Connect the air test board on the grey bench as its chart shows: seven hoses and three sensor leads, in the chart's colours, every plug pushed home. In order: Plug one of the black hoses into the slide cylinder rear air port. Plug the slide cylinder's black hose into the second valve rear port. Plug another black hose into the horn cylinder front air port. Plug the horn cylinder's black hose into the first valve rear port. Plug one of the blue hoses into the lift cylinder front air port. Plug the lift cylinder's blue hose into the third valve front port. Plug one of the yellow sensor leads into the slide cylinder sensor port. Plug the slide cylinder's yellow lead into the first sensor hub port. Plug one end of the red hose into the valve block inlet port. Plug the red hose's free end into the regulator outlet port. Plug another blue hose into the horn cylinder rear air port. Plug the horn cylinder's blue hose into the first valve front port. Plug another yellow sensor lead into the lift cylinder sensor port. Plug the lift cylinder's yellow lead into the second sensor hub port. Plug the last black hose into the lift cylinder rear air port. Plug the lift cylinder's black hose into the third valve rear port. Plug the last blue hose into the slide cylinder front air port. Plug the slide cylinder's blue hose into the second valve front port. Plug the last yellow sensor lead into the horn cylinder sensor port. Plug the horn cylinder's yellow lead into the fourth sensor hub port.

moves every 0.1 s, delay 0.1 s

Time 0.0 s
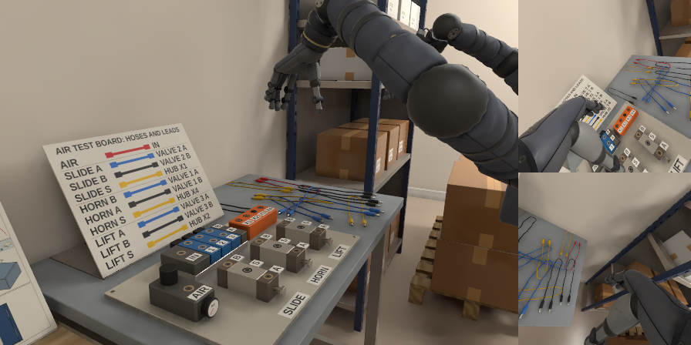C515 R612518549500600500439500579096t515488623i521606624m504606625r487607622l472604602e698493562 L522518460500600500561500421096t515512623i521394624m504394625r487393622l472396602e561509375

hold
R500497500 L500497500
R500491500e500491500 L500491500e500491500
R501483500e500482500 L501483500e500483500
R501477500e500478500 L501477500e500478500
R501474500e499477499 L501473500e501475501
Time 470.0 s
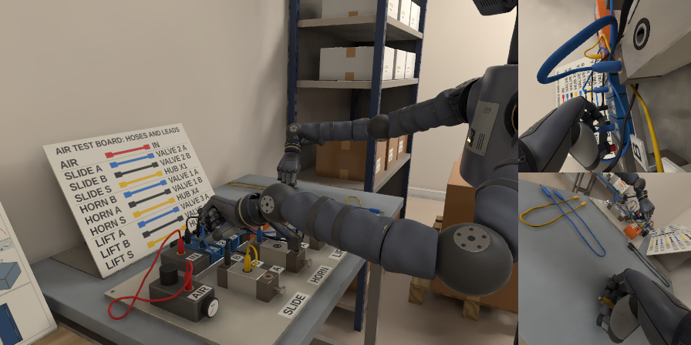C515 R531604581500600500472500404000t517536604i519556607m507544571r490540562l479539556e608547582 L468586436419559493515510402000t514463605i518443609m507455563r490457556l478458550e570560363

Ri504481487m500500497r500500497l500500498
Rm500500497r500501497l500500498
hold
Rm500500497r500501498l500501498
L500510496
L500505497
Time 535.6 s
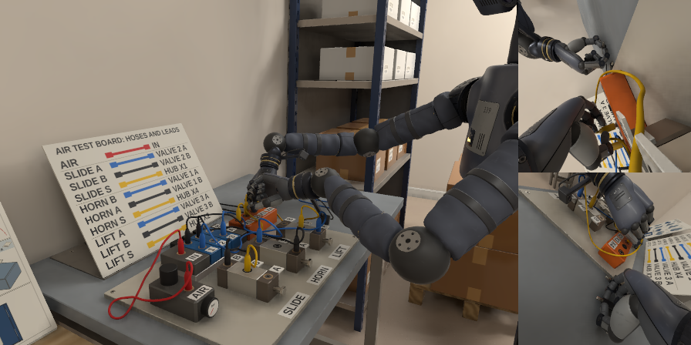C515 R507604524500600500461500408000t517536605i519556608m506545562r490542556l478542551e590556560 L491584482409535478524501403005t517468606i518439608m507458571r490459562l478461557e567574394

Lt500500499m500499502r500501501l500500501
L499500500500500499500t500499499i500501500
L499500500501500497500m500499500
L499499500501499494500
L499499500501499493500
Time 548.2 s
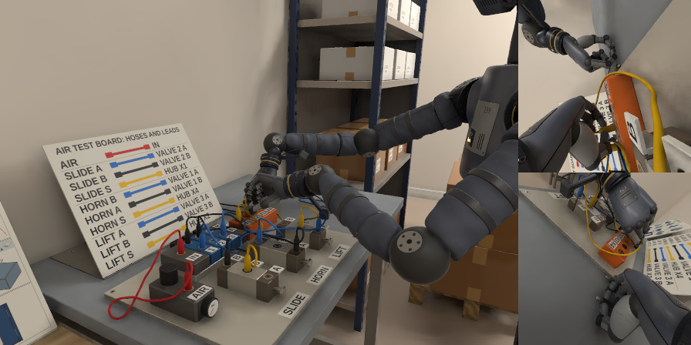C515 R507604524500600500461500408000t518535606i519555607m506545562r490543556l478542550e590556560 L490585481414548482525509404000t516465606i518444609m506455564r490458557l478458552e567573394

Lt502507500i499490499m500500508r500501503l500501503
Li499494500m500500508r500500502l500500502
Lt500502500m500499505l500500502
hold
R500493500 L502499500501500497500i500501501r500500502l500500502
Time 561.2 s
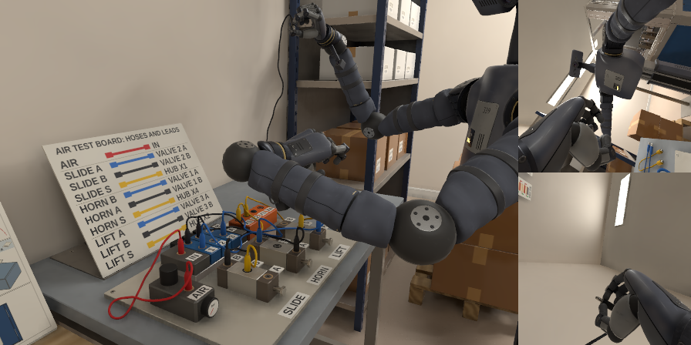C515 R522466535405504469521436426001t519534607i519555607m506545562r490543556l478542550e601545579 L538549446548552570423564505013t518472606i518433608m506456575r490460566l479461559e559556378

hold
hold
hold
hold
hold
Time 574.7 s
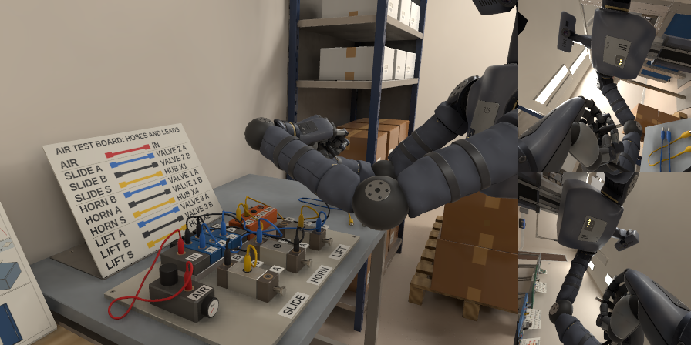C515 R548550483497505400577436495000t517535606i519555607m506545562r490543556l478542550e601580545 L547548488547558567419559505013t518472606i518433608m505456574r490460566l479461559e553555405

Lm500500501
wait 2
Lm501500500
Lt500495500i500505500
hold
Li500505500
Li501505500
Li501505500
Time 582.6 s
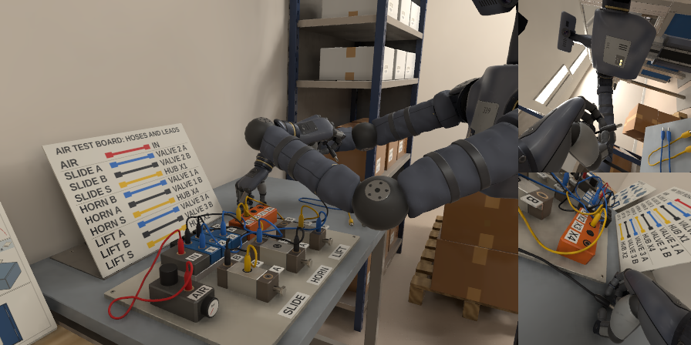C515 R496604524500600500425500434014t517526607i518567608m506544574r490540566l479539560e588552562 L547548488547558567420559505001t517465606i518444609m507455562r490457556l478459551e553555406

R500500501t500504500i500496500
Rt500505500i500495500
hold
Rt500503500i500495500
Ri500495500
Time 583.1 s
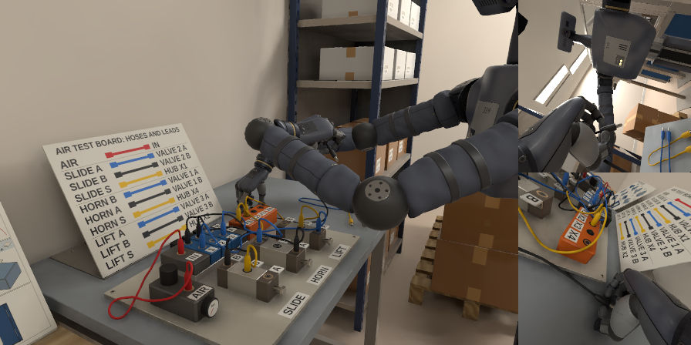C515 R495604524500600500425500434008t517530607i518563608m506544574r490540566l479539560e588552562 L547548488547558567420559505001t517465606i518444609m507455562r490457556l478459551e553555406

Rt500502500
Rt500503500i500495500
Rt500503500i500495500
Rt500499500i500499500
Rt501507496i501493496m500500499r500500499l500500499
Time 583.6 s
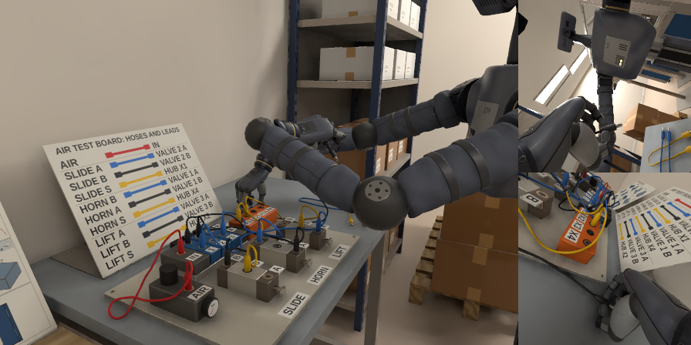C515 R495603524500600500425500434002t517533607i518557608m507544574r490540566l479539560e588552562 L547548488547558567420559505001t517465606i518444609m507455562r490457556l478459551e553555406

Rt502515490i503487490m500500497r500500497l500500497
Rt503521487i504482487
R500497500t503519489i504483488m500500497r500500497 L500499499500499500500
R500484500497500500500t503519490i504482488m500500497r500500497l501501498 L497500497499495502500
R500470501494501499500m500500497l501501498 L494502495498490504500
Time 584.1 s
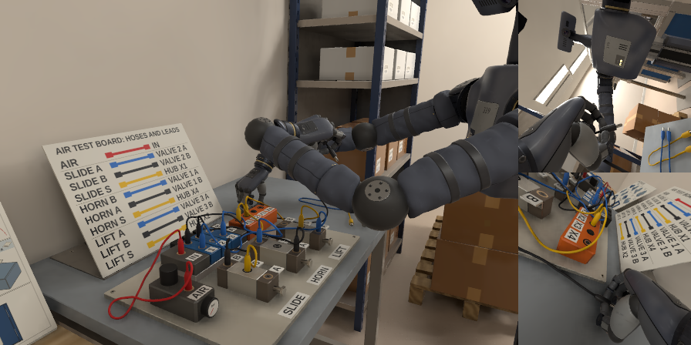C515 R496603524500600500425500434000t517536604i519556607m507544571r490540563l479539557e588552562 L547548488547558567419559505001t517465606i518444609m507455562r490457556l478459551e553555405

R502462501491502498500m500500497r500500497l500501498 L493502493497486506500
R504459499487502498500 L492502492497484507500
R506462498485502498500i504481487m500500497r500500497l500500498 L491503492497483507500
R508469497483502498500 L490503492497483506500
R510474497482502497500m500500497r500501498l500501498 L490503492497483506500e507499471
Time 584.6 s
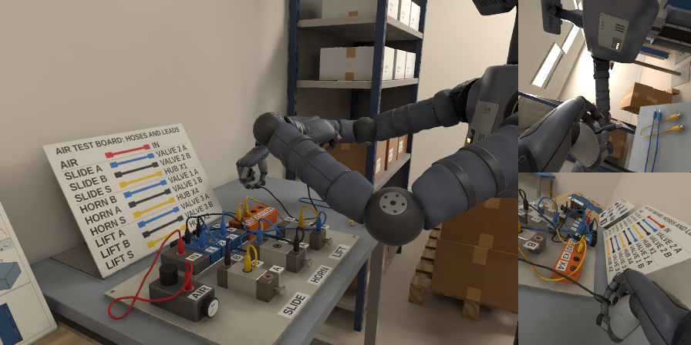C515 R497584523502598480423489438000t518536605i519556607m507544567r490540559l479541554e590548566 L541550485521565573415550480001t517465606i518444609m507455562r490457556l478459551e555556392

R510476497482502497500 L491503493497483507500
R511477496482502497500 L491503493497483507500
R511478496482502497500m500501498r499501499l500501499e510505508 L491503493497483507500
R511478496482502497500 L491503493497483507500
R511478496482502498500 L491503494497483507500
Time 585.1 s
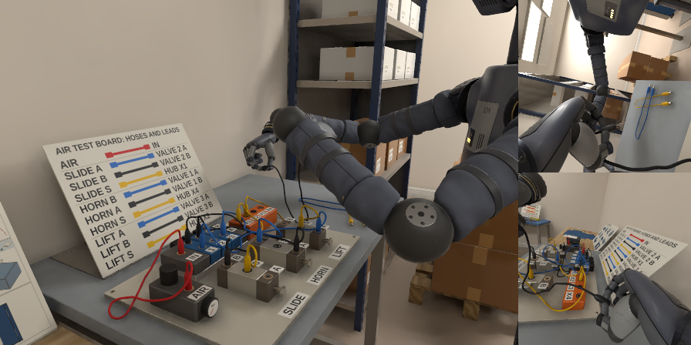C515 R503570519505585448419473447000t517536605i519556607m507544564r490541557l478542552e595551571 L535551481489570570421537450001t517465606i518444609m507455562r490457556l478459551e559556378

R511478495482502498500r500501499 L491503494497484506500
R511478495482502497500 L491504494497484506500
R510478495481502497500 L490504494497483507500
R510478495481502498500 L490503494497483507500
R511478495482502498500 L491504494496483507500
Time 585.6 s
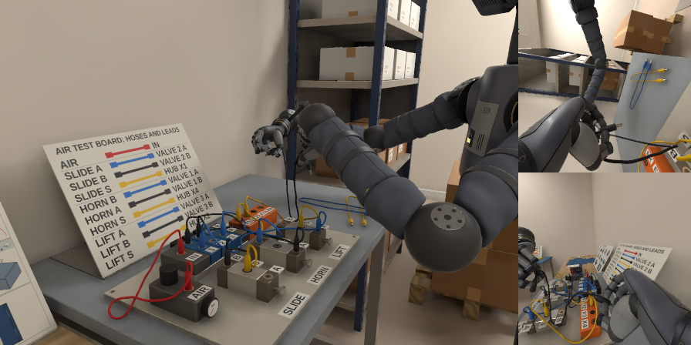C515 R509556516506562422416461463000t517536605i519556607m507545562r490542556l478542551e601557573 L528554477459571557438524425001t518465606i518444609m507455562r490457556l478459551e563554368

R511478495482502497500 L490504495496483507500
R512478495482502497500 L490503495497483507500
R511479495482502497500 L490503495497483507500
R511479494482502497500e512513498 L490505495497483507500
R511479493482502498500e512513497 L489505495496483507500t502486492i503514491
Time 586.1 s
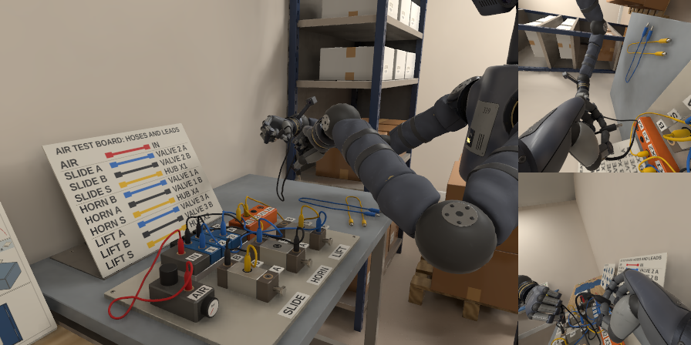C515 R515543512504532405413455481000t517536605i519556607m507545562r490542556l478542551e608564572 L522556473435567535463512408001t518465606i519444609m507455562r490457556l478459551e564552364

R511479494482502498500 L489505495496483507500t501485492
R511480494482502498500 L490508495497484507500t502484491i504515490
R510482494484502498500 L491518496497485506500t502482490i504517488
R508486495488501498500 L493528497498488505500t502480488i504519486
R504492497493500499500 L496533498499493503500t503478487i505521485
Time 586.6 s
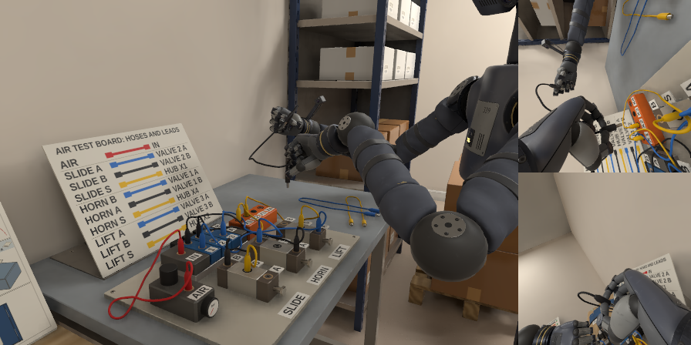C515 R521530509501500400411455500000t517536605i519556607m507545562r490542556l478542551e614572569 L515561470420559508492503400001t518465606i518444609m507455562r490457556l478459551e565558369

L499534499499497502500t503480488i505519486
L499532499t502484491i503516489r500499499l500499499
L500528500t501489494i502512492m500500499
L501516500t501490495i502511493
L500505500
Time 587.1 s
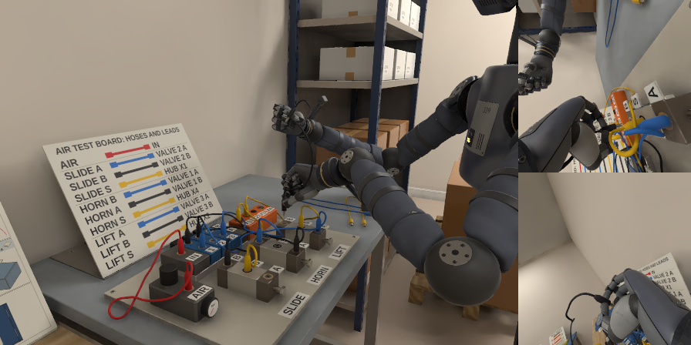C515 R521528508500494400410456502000t517536605i519556607m507545562r490542556l478542551e615574568 L514578469418557502499502400001t518465607i520444609m507455562r490456555l478458550e572568370

Lt502488494m500500501l500500501
hold
hold
hold
hold
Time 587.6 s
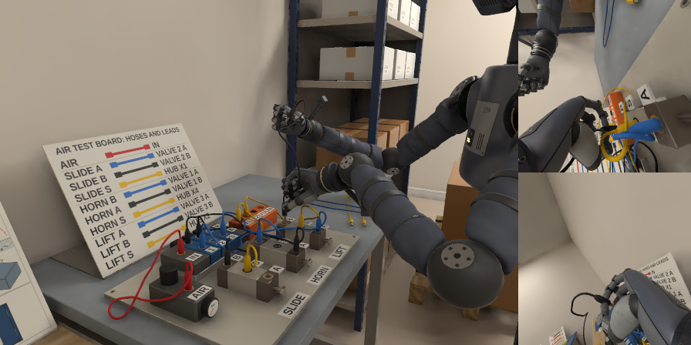C515 R521528508500494400410456502000t517536605i519556607m507545562r490542556l478542551e615574568 L514579469418557502499502400001t517465607i523444609m507455562r490456555l478458551e572568370

Lt502487493i498512492r500501500
hold
Lt502486492i499513491
hold
Rt504518490i504481486r500501500
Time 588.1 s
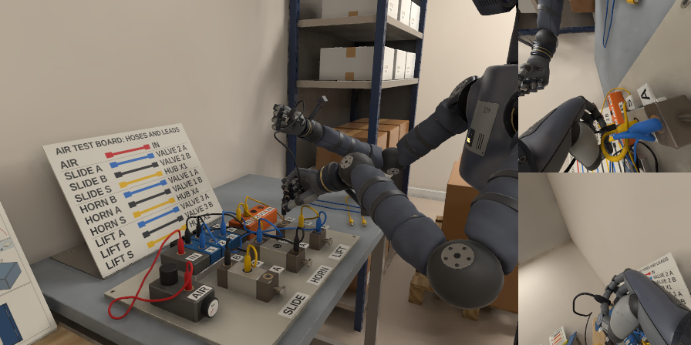C515 R521528508500494400410456502000t517536605i519556607m507545562r490542556l478542551e615574568 L514579469418557502499502400001t517465607i518444609m507455563r490457555l478458551e572568370

hold
hold
hold
hold
hold
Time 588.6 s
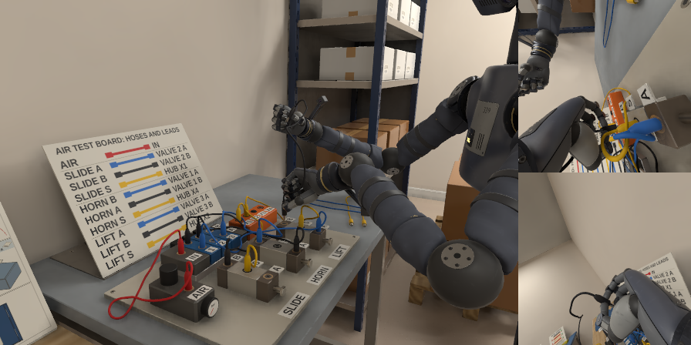C515 R521528508500494400410456502000t518536605i519556607m507545562r490543556l478542551e615574568 L514579469418557502499502400001t517465607i521444609m507455563r490457555l478458551e572568370

hold
hold
L501500499501500500500
L501501499503500501500
L500501499504500502500
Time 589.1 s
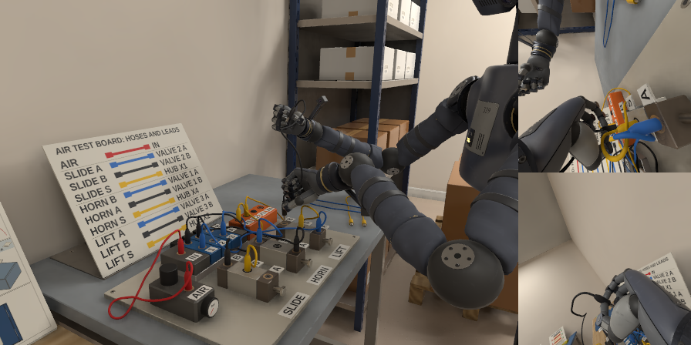C515 R521528508500494400410456502000t518536605i519556607m507545562r490543556l478542551e615574568 L514579469418557502499502400001t517465607i521444609m507455563r490457555l478458551e573568369

L500501500503500502500
L501501500503500502500
L501502500503500502500
L501502499503500502500
L500501499503500502500
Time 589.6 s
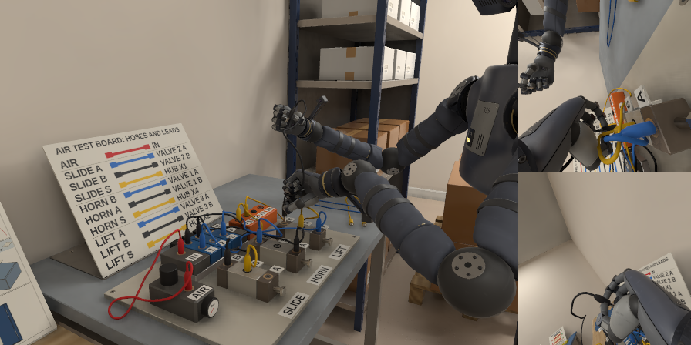C515 R521528508500494400410456502000t518536605i519556607m507545562r490543556l478542551e615574568 L514580469416554506498509400001t517465607i521444609m507455563r490457555l478458551e576571368

L500502500503500501500
L500503500503500501500
L501506499t503485492i501515491
L501508499501500501500t503483490i501517489
L500505500t503481489i502518487
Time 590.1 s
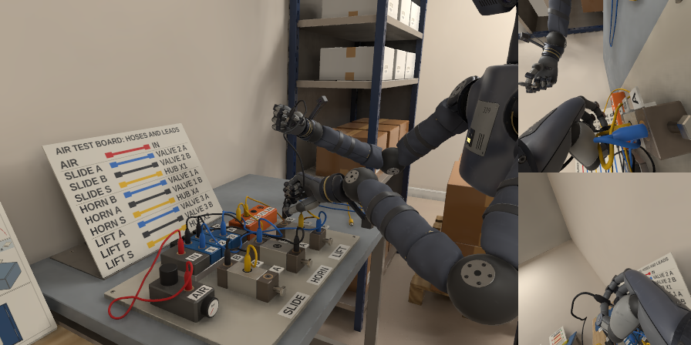C515 R521528508500494400410456502000t518536605i519556607m507545562r490543556l478542551e615574568 L514582469415552509498514401001t517465607i520444609m507455563r490457555l478458551e579573367

Lt503479487i504520485
Lt504478486i505521484
hold
hold
hold
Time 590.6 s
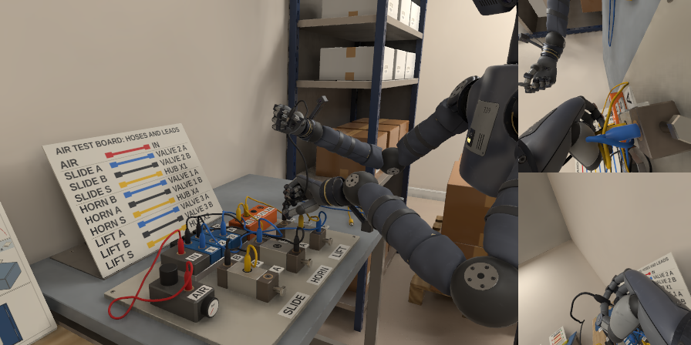C515 R522528508501494400410456502000t518536605i519556607m507545562r490543556l478542551e615574568 L514582468414551509498514401000t517465607i518444609m507455563r490457555l478458551e580573366

L500504501
L500507500
Rt504518491i505481485 L500509500
L500511500
L500512499
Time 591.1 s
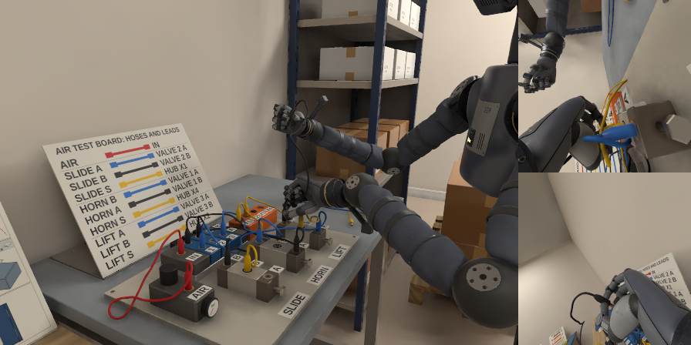C515 R522528508501494400410456502000t518536605i519556607m507545562r490543556l478542551e615574568 L514583468414550509498514401000t516465606i518444609m507455563r490457555l478458551e580574366

L500514498
L499516498
L498518497
hold
hold
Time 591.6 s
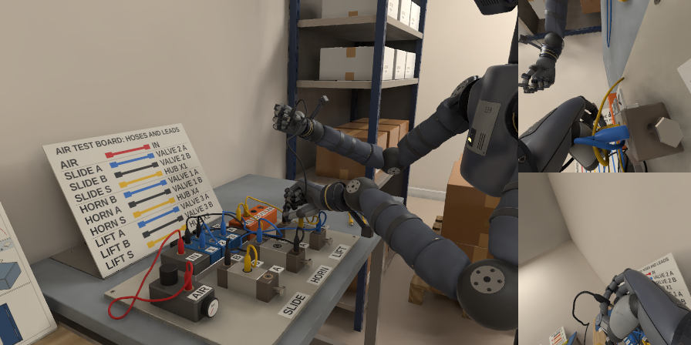C515 R522528508500494400410456502000t518536606i519556607m507545562r490543556l478542551e615574568 L514585468414549510497515401000t514464605i518443609m507455563r490457555l478458551e582574366

hold
hold
hold
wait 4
L499515497
hold
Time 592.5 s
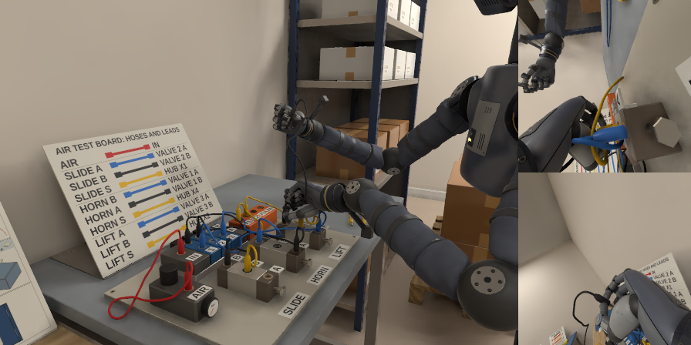C515 R522528508501494400410456502000t518535606i519556607m507545562r490543556l478542551e615574568 L514585468414549510497515401000t513463605i518443609m507455563r490457555l478458551e582575366

L499516497
L498517497
L498517497
hold
hold
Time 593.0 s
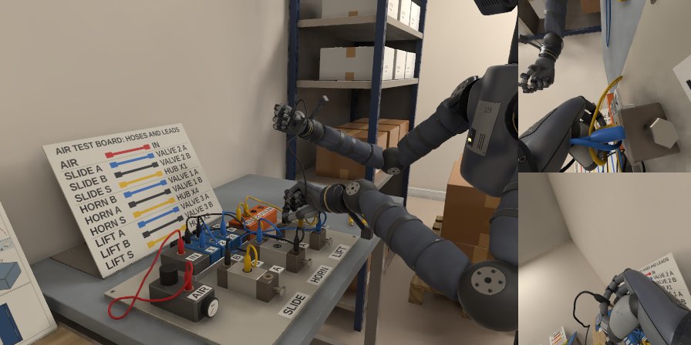C515 R522528508501494400410456502000t519535606i519556607m507545562r490543556l478542551e615574568 L514586468414549510497515401000t513463605i518443609m507455563r490457555l478458551e582575366

hold
L499511498
L499507500
L500503502
L500500503t507480488l500501500
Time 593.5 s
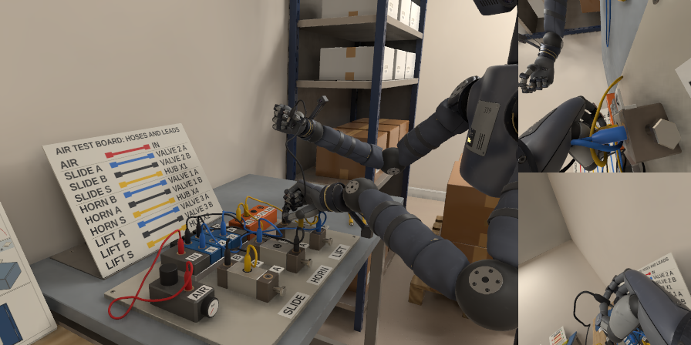C515 R522528508501494400410456502000t519535606i519556607m507545562r490543556l478542551e615574568 L514585468414550509498515401000t513464605i518443609m507455563r490457555l478458551e581575366

L500500502t506485492i504516489m500501503r500501502l501501502
Lt504497498i501502495m500502507r500501504
Lt503505500i499493498m500501507r500502508l501502507
Lt503507502i499491499l500502504
Lt503508502i499492500l500501503
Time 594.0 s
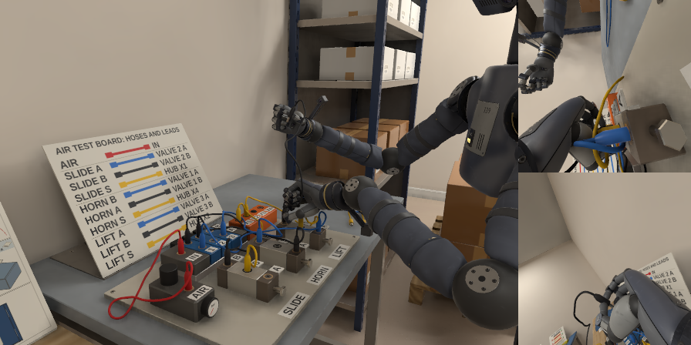C515 R522528508501494400410456502000t519535606i519556607m507545562r490543556l478542551e615574568 L514585469414551509498514401003t516466606i518440607m507456569r490459561l479460555e581574367

L500500501t502506501i500496500m500500502r500500504l500500502
Li500499500m499500504r500500505
Li500501500r499500506
L499500500499500499500t500500499r499500505l501500501
L499500500498500497500m500500501
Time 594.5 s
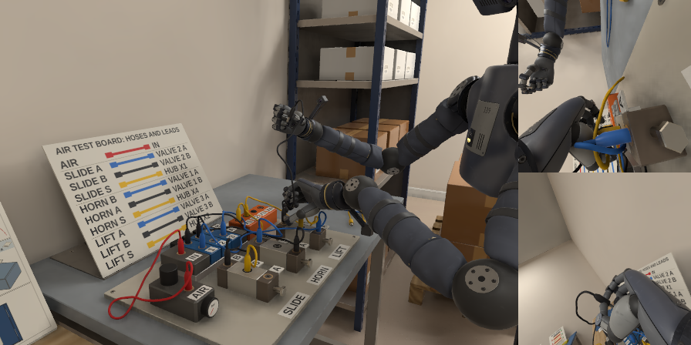C515 R522528508500494400410456502000t519535606i519556607m507545562r490543556l478542551e615574568 L514585469415551509498514401013t518473607i518435608m506456573r490460567l478460558e581575367

L499500501497500496500t500499499
L499500501497500497500t500498500r500500501l500501501
L499499501497500497500
L499499500497499496500r501500500
L499499501497499497500t499498500
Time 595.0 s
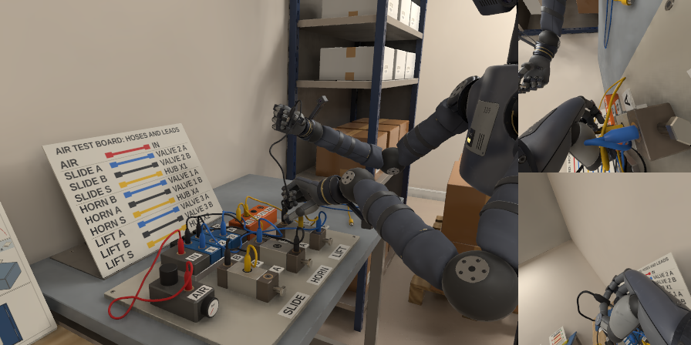C515 R522528508500494400410456502000t519535606i519556607m507545562r490543556l478542551e615574568 L514585469418557506498509400011t518472606i518435608m506456574r490460569l479461560e577572367

L499500501497500497500
L499499500497500496500r500499500
L499499500498500496500r500499499
L499499501498500497500
L499499500497500497500
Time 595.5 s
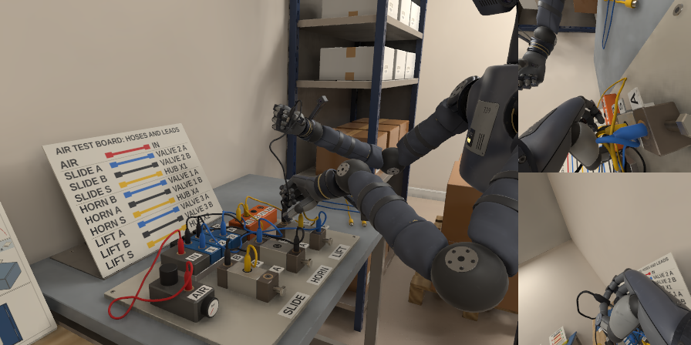C515 R522528508500494400410456502000t519535606i519556607m507545562r490543556l478542551e615574568 L514584469422562503499504400010t517470606i518435608m506456574r490460567l479461560e573569369

Rt502518491 L499499500497500497500t500501500
L499499500497500497500r499500500
hold
L500500500500500499500
hold
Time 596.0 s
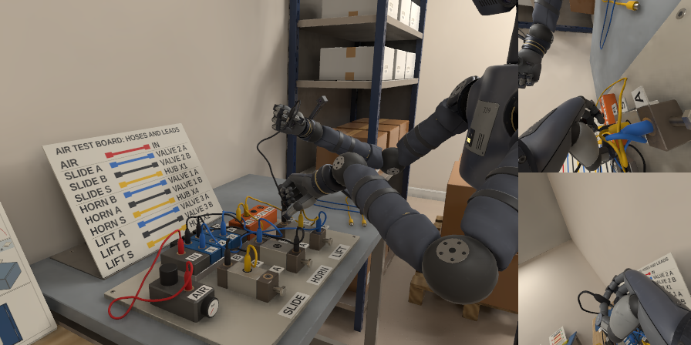C515 R521528508500494400410456502000t518535606i519556607m507545562r490543556l478542551e615574568 L514584469425566501499500400010t517471606i518435608m506456574r490460566l479461560e570567370

Lt500495500i500505500
hold
hold
Li500505500
Lt500499500i500505500
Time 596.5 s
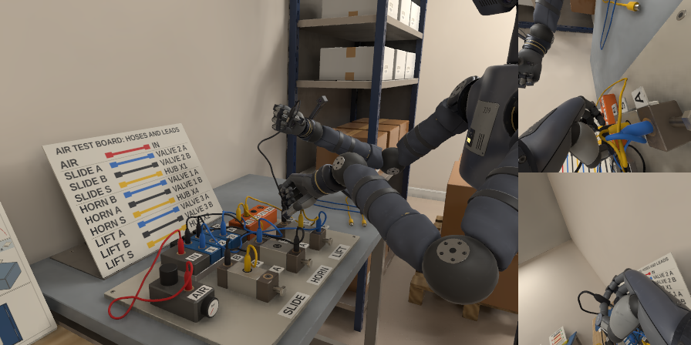C515 R521528508500494400410456502000t518535606i519556607m507545562r490543556l478542551e615574568 L514584469425566501499500400004t517466606i518439608m506456574r490460566l478461560e571567370

Lt500499500i500505500
Lt500498500i500500499
Lt500497500i500499499
Lt501498498i501505497
Lt502490494i503513493m500500498r500500497l501499498
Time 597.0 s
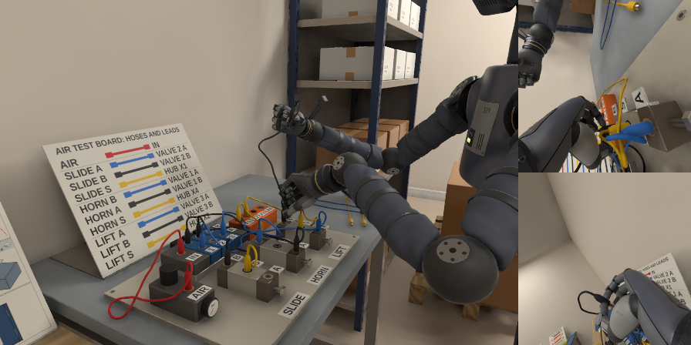C515 R522528508500494400410456502000t518535606i519556607m507545562r490543556l478542551e615574568 L514584469425566501499500400001t517464607i518441608m506456574r490460566l478461560e571567370

Lt502484489i504520488m500500497
Lt502481488i503521486m500500497l501500497
Lm500500497r500500497l501500497
Lt503482488i503520486m500500497
Lt503486491i503516490m500500497r500500497l500500498
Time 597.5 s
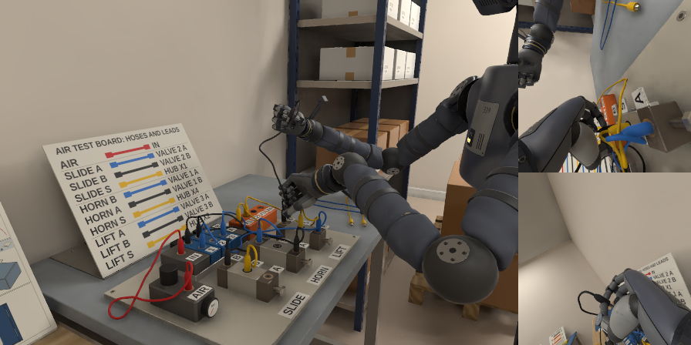C515 R522528508500494400410456502000t518535606i519556607m507545562r490543556l478542551e615574568 L514584469425566501499500400000t516464606i519443609m506456570r490460562l479461556e571567370

Lt502490494i502512493m500500497r500499497l500500498
Lt502491495i502511494m500500497l500500498
Lm500500497r500499497l500499498
Lm500500497l500499498
L499500500
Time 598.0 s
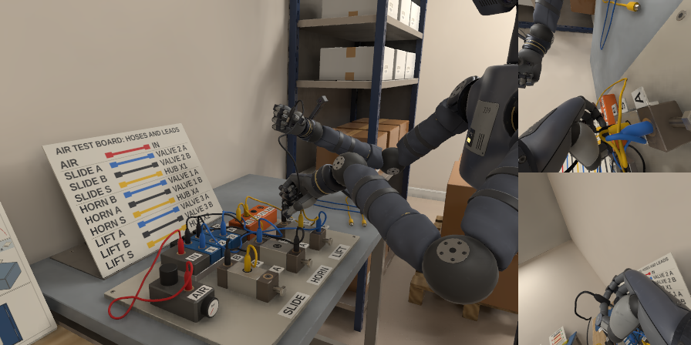C515 R522528508500494400410456502000t518535606i519556607m507545562r490543556l478542551e615574568 L514584469425566501499500400000t517465606i518443609m506456565r490459558l478460553e571567370

Lm500499498r500499498l500499499
hold
hold
Lr500498499l500499499
hold
L499501500
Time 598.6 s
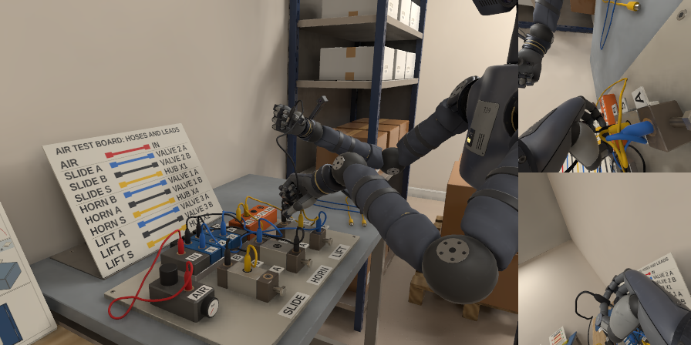C515 R522528508500494400410456502000t518535606i519556607m507545562r490543556l478542551e615574568 L514584469425566501499500400001t517465606i518443609m506455563r490457556l478458551e570567370

L500502500499500501500
L500504499499500502500t502488494i503513492
L500507499t502486493i503515491
L500510498499500500500t503484491i504517489
L500512497t503482489i504519487
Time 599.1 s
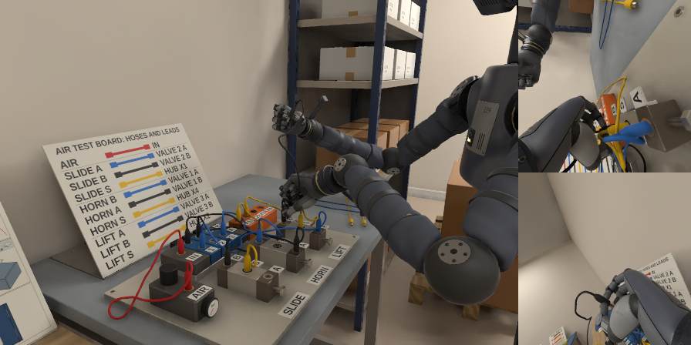C515 R522528508500494400410456502000t518535606i519556607m507545562r490543556l478542551e615574568 L514584469423564501499500400000t516464606i518443609m506455563r490457555l478458551e571567370

L500514497t504481488i505520486
L500515497t505480488i505521485
L500517496t505480488
L500516496
hold
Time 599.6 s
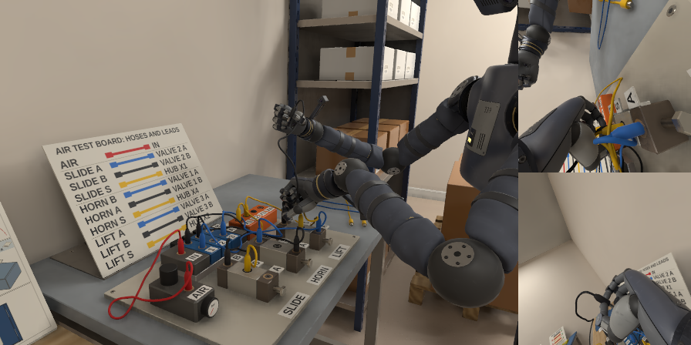C515 R522528508500494400410456502000t518535606i519556607m507545562r490543556l478542551e615574568 L514587469423564501499500400000t515464605i518442609m506455563r490457555l478458551e572568370

hold
hold
L499507498
L499502499
L499499500
L500497501
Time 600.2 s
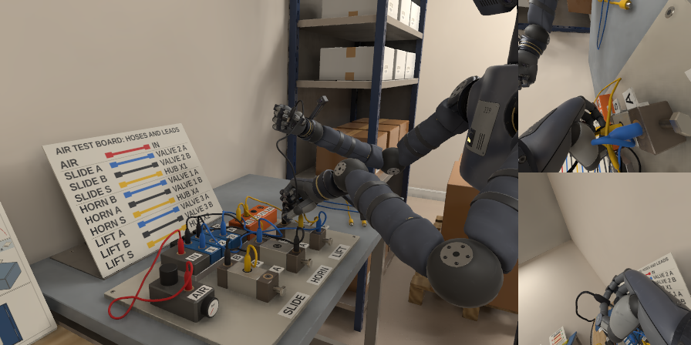C515 R522528508500494400410456502000t518535606i519556607m507545562r490543556l478542551e615574568 L514587469423564500499499400000t515464605i518443609m506455563r490457555l478458551e572568370

L500497501
Lt504483490i504519487m500500499
Lt503487493i503515491m500499498r499500499l500500499
Lt502490495i502512493m500499499
Ll501500500
